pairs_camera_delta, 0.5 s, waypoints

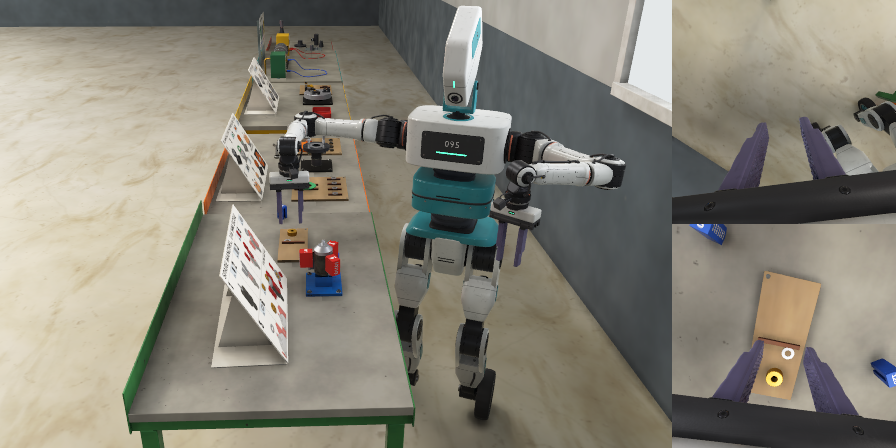R -154 -15 2092, 0 91 42, -99 4 -10, 54. L 492 99 1763, -1 90 43, -76 -28 59, 43. Base. Camera 989, 0 -90 -43

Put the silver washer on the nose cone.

R: position x=-17 y=+30 z=+55 rotation rx=+0.3 ry=+3.6 rz=+1.6 | L: position x=+0 y=+0 z=+0 rotation rx=+0.1 ry=-0.1 rz=+0.2 | base forward=+1 left=+0 turn_left=+0.0
